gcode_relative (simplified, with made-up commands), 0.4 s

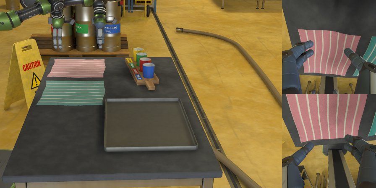R 443 153 129, 0 -2 -100, 15 -99 2, 72, tips 0 -45 145, 12 44 147, -12 43 146. L 648 184 130, 0 1 -100, 15 -99 -1, 71, tips 0 45 146, 12 -44 146, -12 -44 147. Base. Camera 997 -1803 729, -6 91 -40, 100 8 2

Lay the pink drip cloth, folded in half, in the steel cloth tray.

T1 G91 G1 X0.3 Y-0.8 Z0.0 A0.0 B0.0 C0.0 S71.7
T2 G91 G1 X0.3 Y-0.8 Z-0.1 A0.0 B0.0 C0.0 S71.7
M100 (base) -19.9 12.3 -1.6
